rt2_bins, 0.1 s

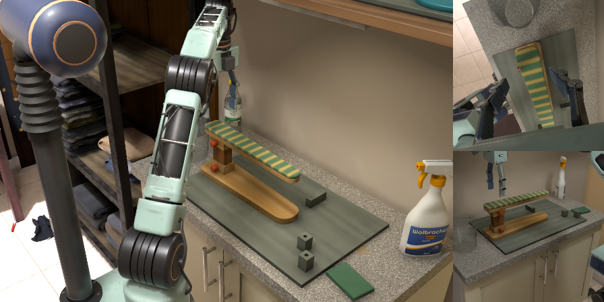R 489 364 245, -1 1 -100, 100 -3 -1, 87. Base. Camera -314 -647 865, 54 66 -51, 77 -64 -1

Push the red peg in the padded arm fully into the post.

1 128 128 128 128 128 128 94 128 128 128
